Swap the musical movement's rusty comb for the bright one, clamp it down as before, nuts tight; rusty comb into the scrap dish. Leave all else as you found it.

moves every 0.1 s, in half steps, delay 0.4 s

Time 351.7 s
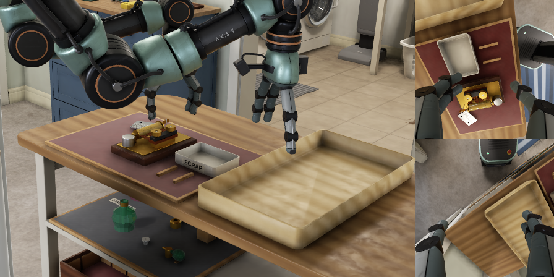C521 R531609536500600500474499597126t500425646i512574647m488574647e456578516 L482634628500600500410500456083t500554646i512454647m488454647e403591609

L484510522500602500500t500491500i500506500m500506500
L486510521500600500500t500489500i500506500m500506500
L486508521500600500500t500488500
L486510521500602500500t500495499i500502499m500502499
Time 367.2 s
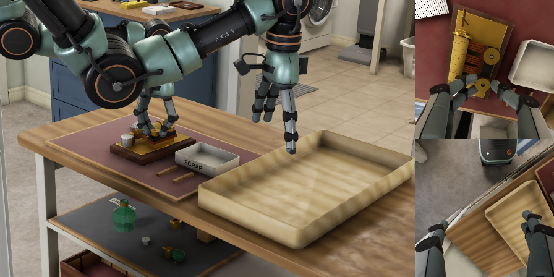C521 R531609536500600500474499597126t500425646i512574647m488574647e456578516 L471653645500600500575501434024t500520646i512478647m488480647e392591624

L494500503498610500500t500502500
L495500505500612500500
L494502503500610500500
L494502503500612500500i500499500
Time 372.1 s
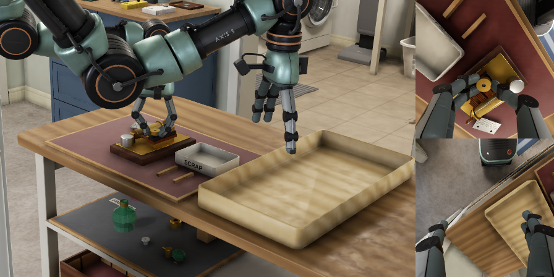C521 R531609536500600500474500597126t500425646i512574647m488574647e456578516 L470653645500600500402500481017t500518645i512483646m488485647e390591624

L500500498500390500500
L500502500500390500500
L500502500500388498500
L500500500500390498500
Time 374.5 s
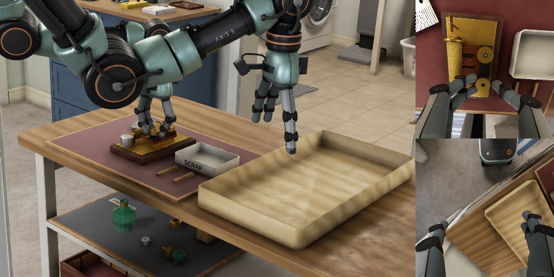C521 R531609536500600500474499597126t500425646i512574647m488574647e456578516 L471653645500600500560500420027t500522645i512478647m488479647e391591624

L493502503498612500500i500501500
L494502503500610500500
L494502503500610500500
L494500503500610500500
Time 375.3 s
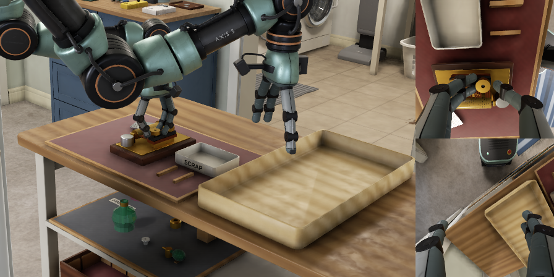C521 R531609536500600500474499597126t500425646i512574647m488574647e456578516 L470653645500600500421500439028t500523646i512478647m488478647e391591624

L497502505500610500500
L497502505498610500500
L497502505498610500500
L499500504500610500500
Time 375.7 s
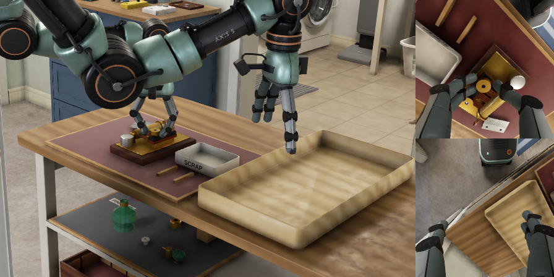C521 R531609536500600500474499597126t500425646i512574647m488574647e456578516 L470653645500600501402500518028t500523646i512478647m488478647e390591624

L498502502500610500500
L498502500500612500500
L498502502500612500500
L498502502500610500500
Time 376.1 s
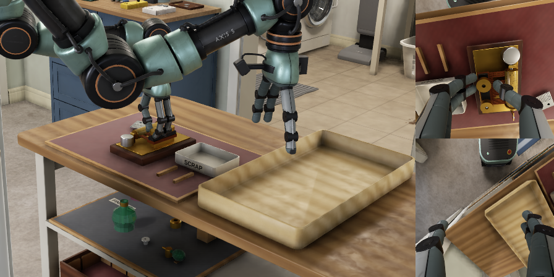C521 R531609536500600500474499597126t500425646i512574647m488574647e456578516 L470653646500600500447500584028t500523646i512478647m488478647e391591625

L498502502500610500500
L498502500500610500500
L498502500500604500500
L496500501500566500500
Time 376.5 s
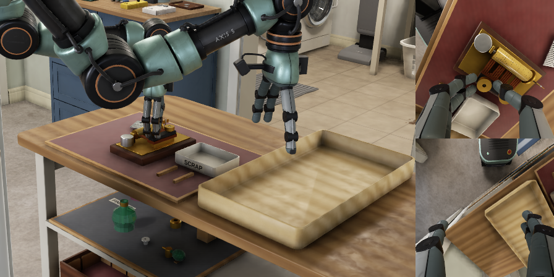C521 R531609536500600500474499597126t500425646i512574647m488574647e456578516 L471653646500600500537500593028t500523646i512478647m488478647e391591625

L496500503500522500500
hold
hold
L496504503t500496500i500505500m500505500
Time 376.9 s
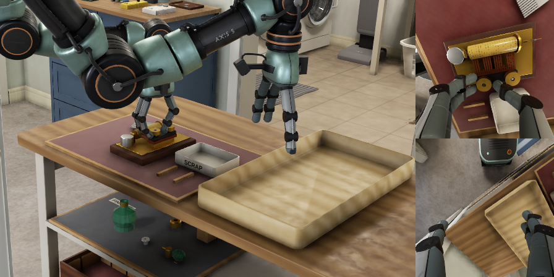C521 R531609536500600500474499597126t500425646i512574647m488574647e456578516 L471653645500600501588500548028t500523646i512478647m488478647e392591624

Lt500495500i500506500m500506500
L498502500500498498500t500495500i500506500m500506500
Lt500495500i500501500m500506500
L496502503498498500500t500499500i500501499m500506499
L496502503498490500500t500497499i500504499m500503499
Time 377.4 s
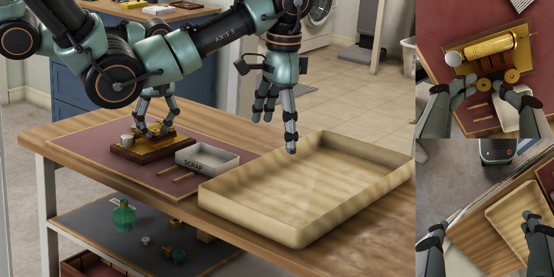C521 R531609536500600500474499597126t500425646i512574647m488574647e456578516 L471653645499600501588500547025t500522646i512480647m488480647e392591624

L496502503500452500500t500493497i500508497m500506497
L496502503502412500500t500490496i500510497m500508497
L494502503500392500500
L494500503500390498500
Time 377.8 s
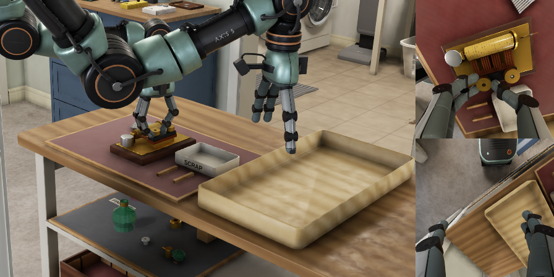C521 R531609536500600500474499597126t500425646i512574647m488574647e456578516 L471653645500600500588500548019t500519646i512482647m488484648e392591624

L494500503500390500500
L494500503500388500500m500506498
L494502501500390500500
L494502501500390500500
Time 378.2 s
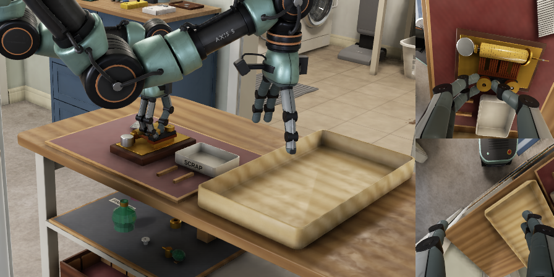C521 R531609536500600500474499597126t500425646i512574647m488574647e456578516 L471653645500600500550500586017t500518645i512483647m488485647e392591624

L494500499500388500500
L494500499500390500500t500488495m500507497
L494502499500388500500t500487495i500509497m500508497
L494500499500390498500t500486494i500510496m500510496
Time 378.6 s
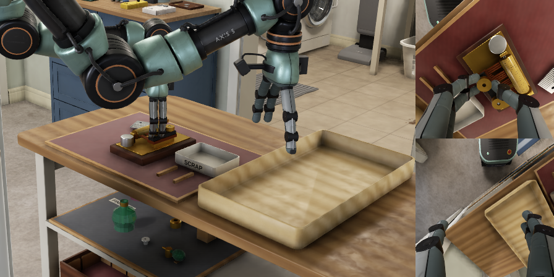C521 R531609536500600500474499597126t500425646i512574647m488574647e456578516 L471653646500600500470500596017t500519646i512484647m488485647e391591625

L495500497500388498500t500486495i500510497
L495502497500388500500
L497500496500390500500
L497500496500388500500
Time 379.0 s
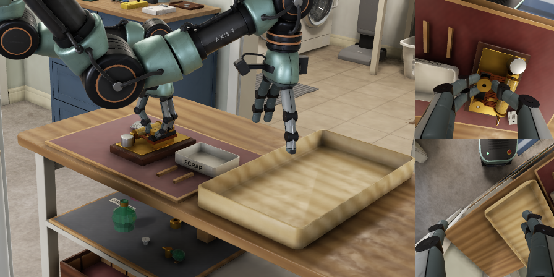C521 R531609536500600500474500597126t500425646i512574647m488574647e456578516 L470653646499600500406499533017t500518645i512484647m488485647e391591625

L497500496500390500500
L499500496500390498500
L500500498500392498500
L500500498500392500500
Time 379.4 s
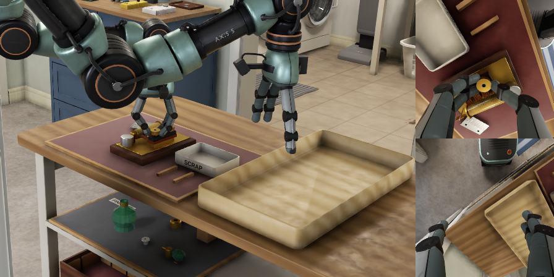C521 R531609536500600500474500597126t500425646i512574647m488574647e456578516 L470653645500600500412500452017t500518645i512484647m488484647e391591624

L500502500500390500500
L502502500500388498500
L500500500500390498500
L500500502500390498500
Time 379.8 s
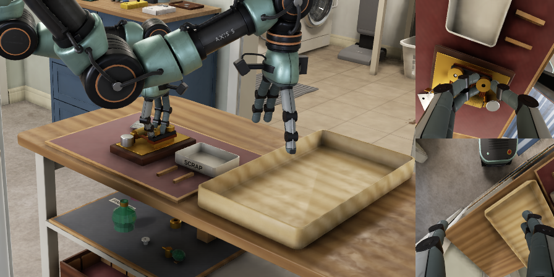C521 R531609536500600500474500597126t500425646i512574647m488574647e456578516 L470653645500600500466500406017t500517645i512483647m488484647e391591624

L500502502500390500500t500488495i500512495
L500500502500392500500
L498500502500388500500
L499500504500396498500
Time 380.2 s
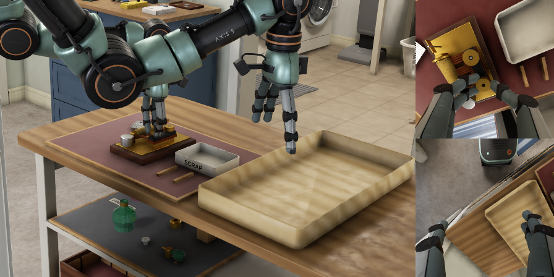C521 R531609536500600500474500597126t500425646i512574647m488574647e456578516 L471653645500600500547500412017t500517645i512483647m488484647e391591624

L498500502500436498500
L496500503500478500500
hold
Lt500490496i500510497m500509497
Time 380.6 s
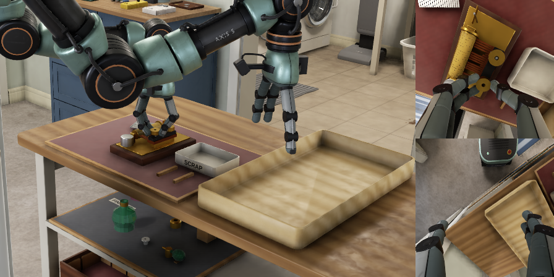C521 R531609536500600500474500597126t500425646i512574647m488574647e456578516 L471653645499600500599501485017t500517645i512483647m488484647e392591624

Lt500494498i500507498m500506498
Lt500498499i500502499m500502499
L498502502500508498500t500501500i500499500m500499500
L498502500500546500500t500502500i500498500m500498500
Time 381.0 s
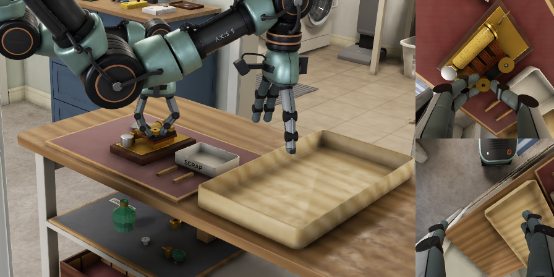C521 R531609536500600500474499597126t500425646i512574647m488574647e456578516 L471653645499600500600501503017t500517645i512483647m488484647e392591624

L496502501500586500500t500503500i500497500m500497500
L496502501500606500500t500504500i500497500m500496500
L494502501500610500500t500503500
L494502501500608500500
L494502501500606500500
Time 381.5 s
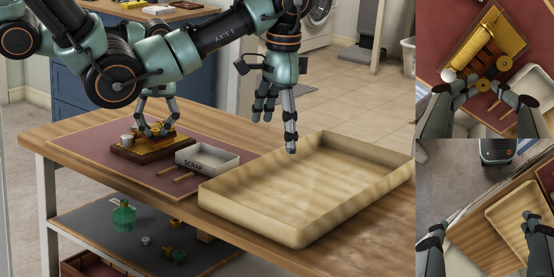C521 R531609536500600500474499597126t500425646i512574647m488574647e456578516 L471653645499600500598501480021t500519645i512480647m488482647e392591624

L494502501498608500500
L494502501498610500500i500500499
L494502503500608500500
L494502503500608500500
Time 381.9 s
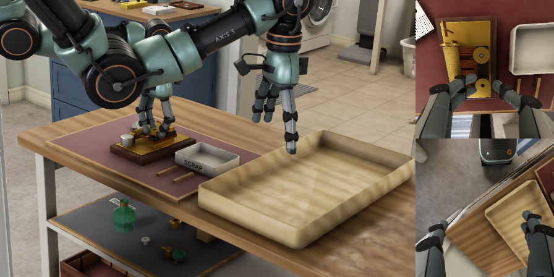C521 R531609536500600500474499597126t500425646i512574647m488574647e456578516 L471653645499600501560501420027t500522645i512478647m488479647e391591624

L494502503498610500500
L494500503498608500500t500501500
L495500505500610500500
L495502505500610498500
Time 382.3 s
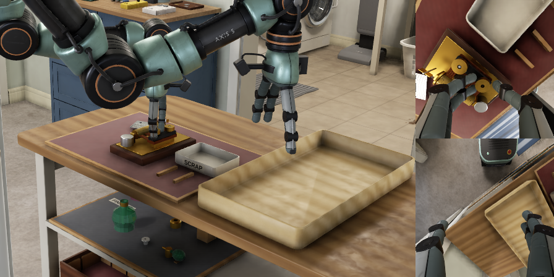C521 R531609536500600500474499597126t500425646i512574647m488574647e456578516 L471653645499600501472501404027t500522645i512478647m488478647e391591624

L495502505500608500500
L495502505500600500500
L496502503500562500500
L496502503500524500500
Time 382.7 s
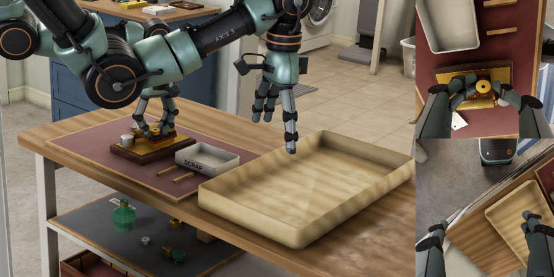C521 R531609536500600500474499597126t500425646i512574647m488574647e456578516 L470653645500600500411500455028t500523645i512478646m488478647e390591624

hold
hold
L496502503500498500500t500496500i500504500m500505499
L497502505t500495500m500506499
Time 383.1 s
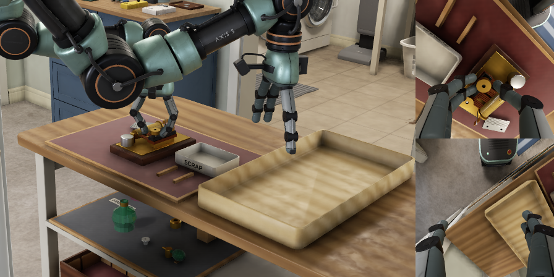C521 R531609536500600500474499597126t500425646i512574647m488574647e456578516 L470653645500600501401500511028t500523645i512478646m488478647e390591624

Lt500495500i500504500m500506500
L496502503500498500500t500495500i500505500m500505500
L496502503t500501500m500499500
L496502503500490498500i500505500
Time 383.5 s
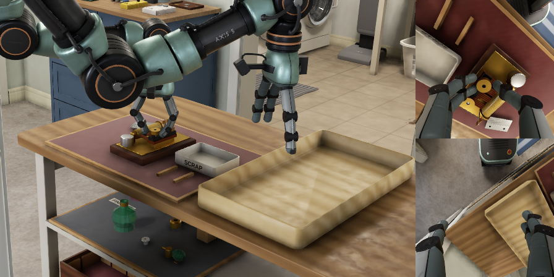C521 R531609536500600500474499597126t500425646i512574647m488574647e456578516 L470653645500600501401499512025t500522645i512479646m488480647e391591624

L496502503500452498500t500496499i500501500m500504499
L496502501500412500500t500489497i500504498m500508498
L496502501500396500500t500490497i500504498
L496502501500394500500t500491497i500506498m500508498
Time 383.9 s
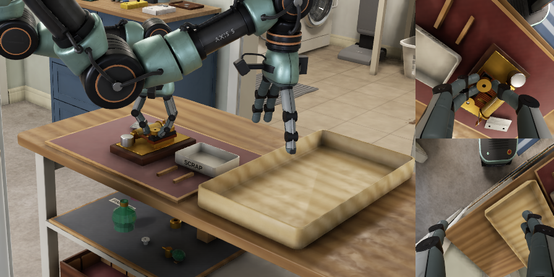C521 R531609536500600500474499597126t500425646i512574647m488574647e456578516 L470653645499600501401499511020t500520646i512483647m488482647e391591624

L498502500500390498500t500491497i500506498m500509497
L498502500500388498500
L498502500500390500500
L498502500500392500500
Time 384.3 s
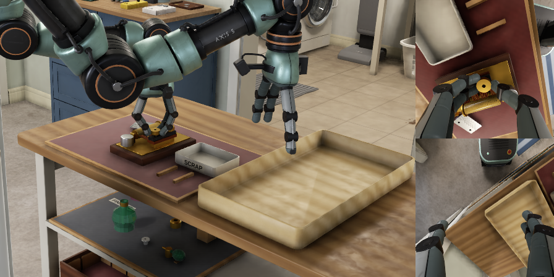C521 R531609536500600500474499597126t500425646i512574647m488574647e456578516 L470653645500600500413500450018t500518646i512484646m488483647e391591624

L498502502500388500500
L498502502500390498500i500507498m500510497
L498500502500392498500t500489496i500508497m500511496
L498500502500390500500t500491497i500507498m500510497
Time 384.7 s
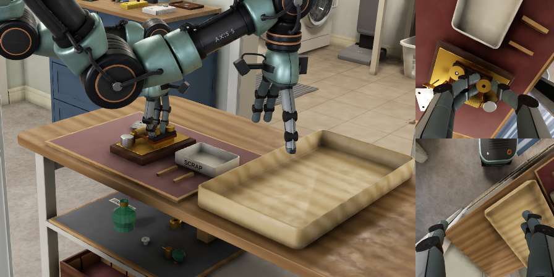C521 R531609536500600500474499597126t500425646i512574647m488574647e456578516 L471653645499600500478500402017t500518646i512484646m488483647e391591624

L498502502500392500500t500489496i500508497m500511496
L498502502500390500500t500491497i500507498m500510497
L498502502500388500500t500490496i500508497m500511496
L498500502500396500500t500488496i500509497m500512496
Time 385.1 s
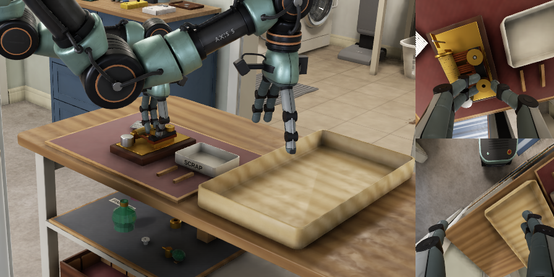C521 R531609536500600500474499597126t500425646i512574647m488574647e456578516 L471653645500600500564500424017t500518646i512484646m488483647e391591624

L498498502502438500500t500488495
L498496502502478498500
L498494500500496498500m500513495
hold
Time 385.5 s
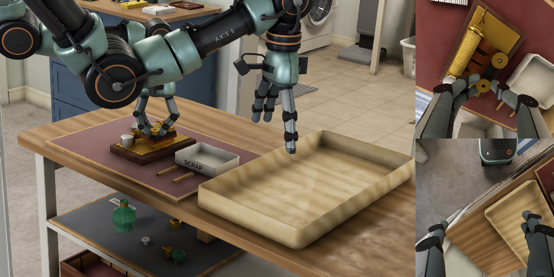C521 R531609536500600500474500597126t500425646i512574647m488574647e456578516 L471653645499600500600501493017t500517645i512484646m488483647e392591625

L498494502
hold
hold
L496498501t500491496i500507497m500510496
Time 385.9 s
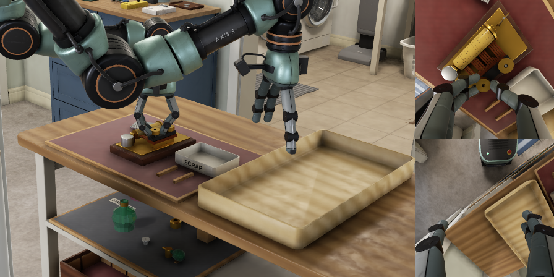C521 R531609536500600500474500597126t500425646i512574647m488574647e456578516 L471653645499600500600501504017t500517645i512484647m488483647e392591624

L496504501t500497499i500502499m500503499
Lt500501500i500499500m500499500
Lt500502500i500498500m500498500
Lt500503500i500497500m500497500
Lt500504500i500496500m500496500
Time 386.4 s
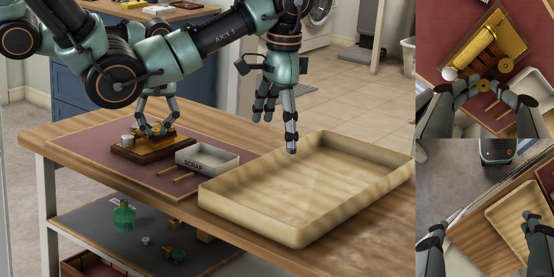C521 R531609536500600500474499597126t500425646i512574647m488574647e456578516 L471653645500600500600500503017t500517645i512484647m488483647e391591624

Lt500505500i500493500m500494500
Lt500502500i500497500m500498500
Li500499500
L494502503500514500500
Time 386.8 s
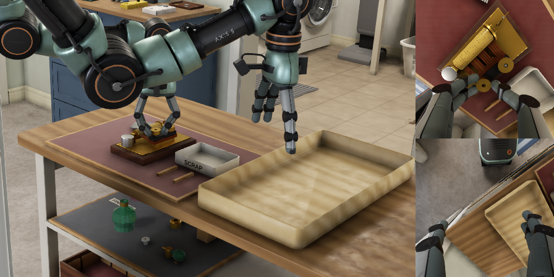C521 R531609536500600500474499597126t500425646i512574647m488574647e456578516 L472653645500600500600500503023t500520646i512481647m488480647e392591624

L496502503500554500500
L496502501500592500500
L496502501500606500500
L494502501500608500500
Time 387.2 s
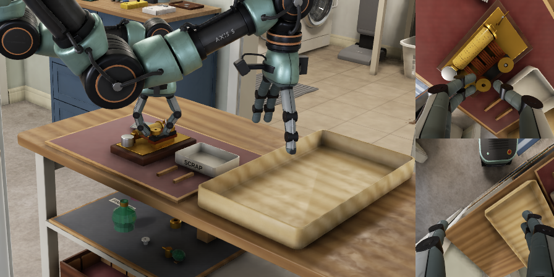C521 R531609536500600500474499597126t500425646i512574647m488574647e456578516 L471653645500600500600500503030t500524646i512477647m488477647e392591624

L494502501500610500500
L494502501500610500500
L494502501498610500500
L494502501498608500500
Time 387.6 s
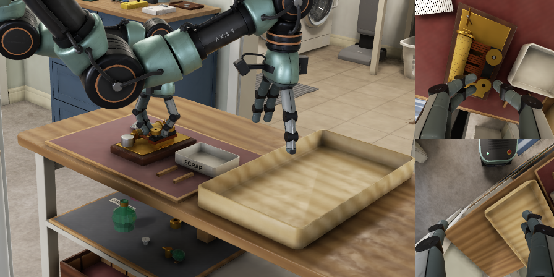C521 R531609536500600500474499597126t500425646i512574647m488574647e456578516 L471653645500600500585501448029t500523646i512478647m488478647e392591624

L494502503500610500500
L494500503500610500500
L494500503500608500500
L495502505500608500500
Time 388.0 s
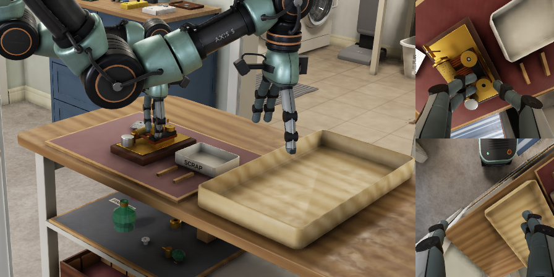C521 R531609536500600500474499597126t500425646i512574647m488574647e456578516 L471653645499600500520500402029t500523646i512478647m488478647e391591624

L495502505498608500500
L497502505498610500500
L497502505500610500500
L496502503500594500500
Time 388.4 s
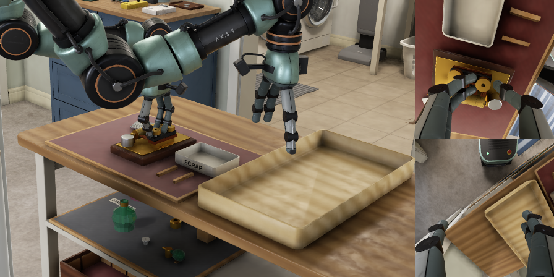C521 R531609536500600500474499597126t500425646i512574647m488574647e456578516 L471653645499600501441500419029t500523646i512478647m488478647e391591624

L496502503500556500500
hold
hold
Lt500498500i500502500m500503500
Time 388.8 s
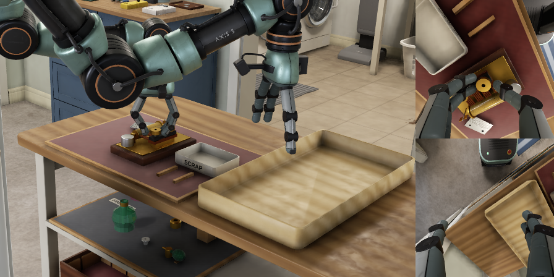C521 R531609536500600500474499597126t500425646i512574647m488574647e456578516 L470653645499600501400499497029t500523646i512478647m488478647e391591624

Lt500494500i500505500m500506500
Li500505500
L496502503t500494500i500505500m500506500
Lt500499500i500505500m500502500
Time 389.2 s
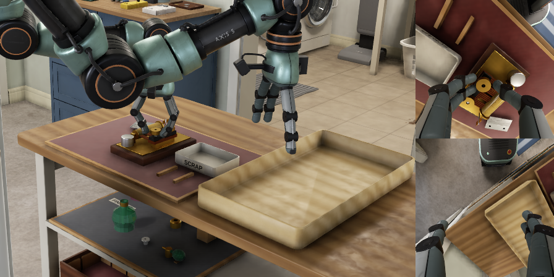C521 R531609536500600500474499597126t500425646i512574647m488574647e456578516 L470653645499600501401499512029t500523646i512478647m488478647e391591624

L496502503500490498500t500496498i500502499m500504498
L496502503500452498500t500491496i500506497m500507497
L496502501500414500500t500486494i500508496m500510496
L496502501500396500500t500488495i500508497m500509497
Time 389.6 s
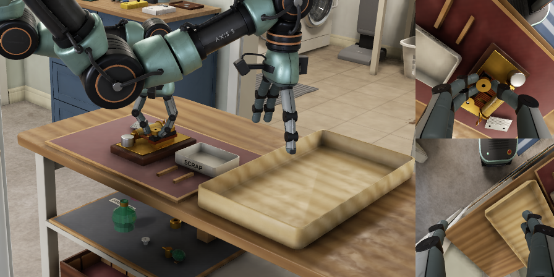C521 R531609536500600500474499597126t500425646i512574647m488574647e456578516 L471653645499600501401499512019t500519646i512482647m488482648e391591624

L498502500500390500500t500490497i500507498m500508498
L498502500500390498500t500489496i500508498m500509497
L498500500500392498500t500488495i500509497
L498502502500390500500t500487495m500510496
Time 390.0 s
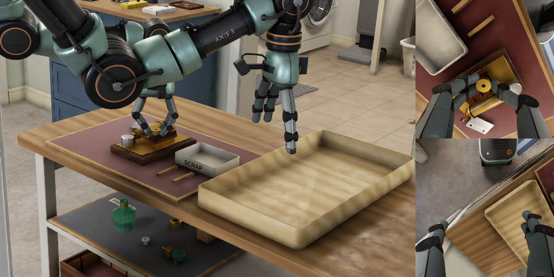C521 R531609536500600500474499597126t500425646i512574647m488574647e456578516 L471653645500600501405500469017t500517645i512483646m488483647e391591624

L498502502500390500500
L498500502500390500500
L498500502500390500500
L499502504502392500500
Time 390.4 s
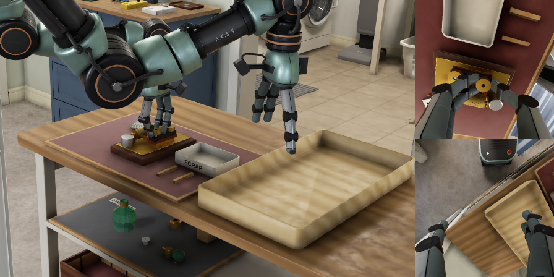C521 R531609536500600500474499597126t500425646i512574647m488574647e456578516 L471653645499600500468500405017t500517645i512483646m488484647e391591624

L499502504502392500500
L499502504500390498500
L497502505500392498500
L497502505500390500500
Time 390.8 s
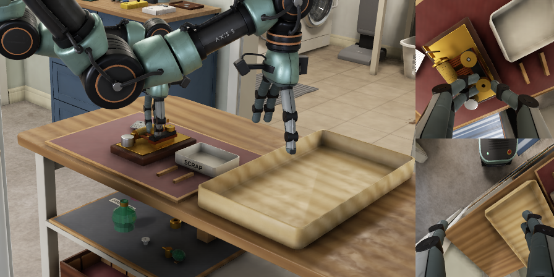C521 R531609536500600500474499597126t500425646i512574647m488574647e456578516 L471653645499600500538500408017t500517645i512483646m488484646e392591624

L497502505500398500500
L497498505500438500500
L496496503500478500500
L496496503
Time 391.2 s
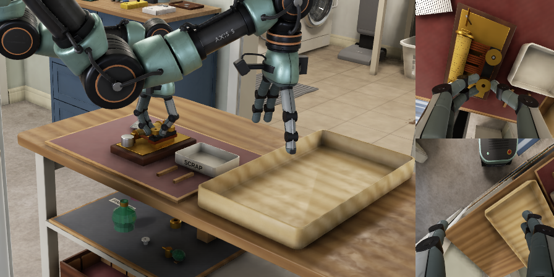C521 R531609536500600500474499597126t500425646i512574647m488574647e456578516 L472653645500600500597500476017t500517645i512483646m488484646e392591624

L496496503
hold
hold
hold
